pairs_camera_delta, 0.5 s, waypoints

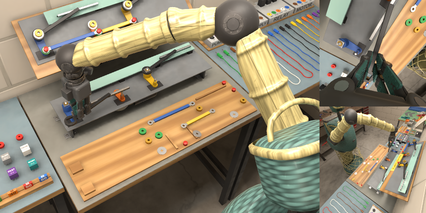R -265 13 1241, -2 66 75, 74 51 -43, 13. Camera 1120, 3 -66 -75

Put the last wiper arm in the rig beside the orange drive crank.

position x=-40 y=-74 z=+72 rotation rx=+0.6 ry=-0.7 rz=-0.1 grip=-13
